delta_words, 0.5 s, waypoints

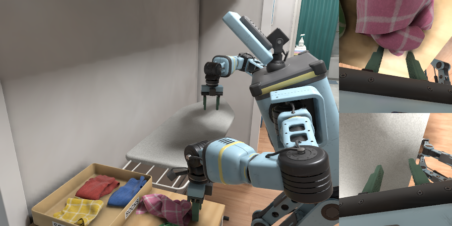R 220 454 1404, 0 100 0, 100 0 -4, 55. L 85 589 734, -1 100 0, 26 0 97, 48. Base. Camera 1466, 0 33 95, 100 1 0

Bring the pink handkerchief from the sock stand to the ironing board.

L down 4 close 1 B500500500
